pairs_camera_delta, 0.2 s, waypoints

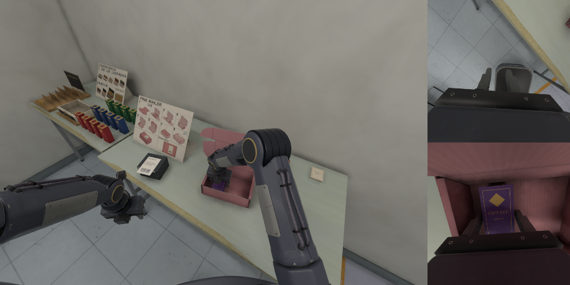R 33 205 881, 7 61 79, 94 22 -24, 72. L -278 260 606, -2 63 78, 99 -8 9, 32. Base. Camera 757, 0 -75 -66

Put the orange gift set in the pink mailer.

R: position x=+0 y=-12 z=-15 | L: position x=+0 y=+0 z=+0 | base forward=+0 left=+0 turn_left=+0.0
